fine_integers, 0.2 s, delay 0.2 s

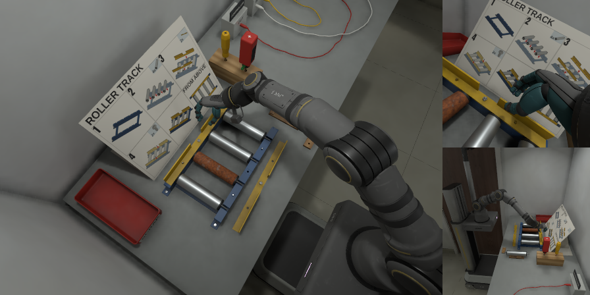R 640 -99 104, 6 37 -93, 99 7 9, 23, tips 13 21 104, 20 57 106, 5 57 105. Base. Camera 402 176 813, 19 -30 -94, -84 -54 0
64024,-9924,10435,-19491,-21379,-4723,2312,1273,2148,10428,1982,5692,10564,543,5748,10513,0,0,0

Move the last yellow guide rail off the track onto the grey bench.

64155,-9529,8992,-19516,-21375,-4740,1821,1273,2598,10378,1982,5342,10514,543,5548,10463,-8,0,-1
